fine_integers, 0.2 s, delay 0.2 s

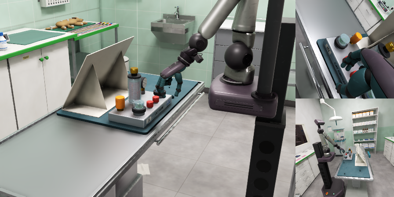R 304 161 117, 0 0 -100, 86 52 0, 38, tips 15 20 124, 24 73 125, 6 73 125, -10 40 66, -21 39 59. Base. Camera -77 1448 635, 32 -87 -37, -94 -35 0
30380,16074,11748,-15430,-27348,-51,3787,1495,2049,12414,2368,7327,12519,575,7346,12482,-974,4032,6598,-2101,3860,5920,0,0,0

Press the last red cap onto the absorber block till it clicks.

29872,18695,15323,-14472,-27776,23,3810,1558,1974,12413,2367,7345,12522,576,7364,12450,-978,4038,6617,-2156,3887,5834,1,-4,1
